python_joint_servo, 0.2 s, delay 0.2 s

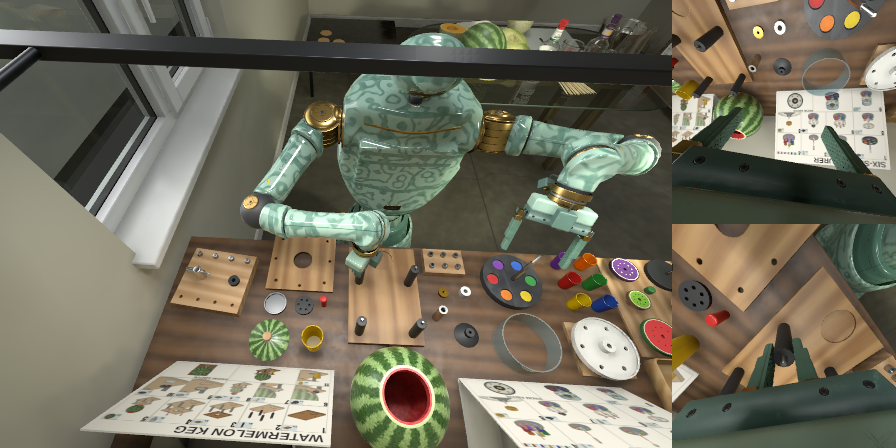R joints 86 33 -74 116 -144 128 157, 435 -114 110, 0 0 -100, -85 52 0, 25. L joints 123 66 -80 126 126 -104 74, 473 248 309, 48 -16 -86, 34 94 1, 110. Torso joints 250. Base. Camera 810 -176 877, -56 -2 -83, -5 100 1
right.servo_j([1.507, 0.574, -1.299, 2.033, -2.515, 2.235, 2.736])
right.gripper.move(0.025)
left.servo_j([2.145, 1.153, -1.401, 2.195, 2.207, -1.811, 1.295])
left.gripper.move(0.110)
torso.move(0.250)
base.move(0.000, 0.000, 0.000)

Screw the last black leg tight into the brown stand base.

right.servo_j([1.485, 0.571, -1.270, 2.038, -2.552, 2.263, 2.879])
right.gripper.move(0.014)
left.servo_j([2.144, 1.153, -1.401, 2.195, 2.206, -1.810, 1.294])
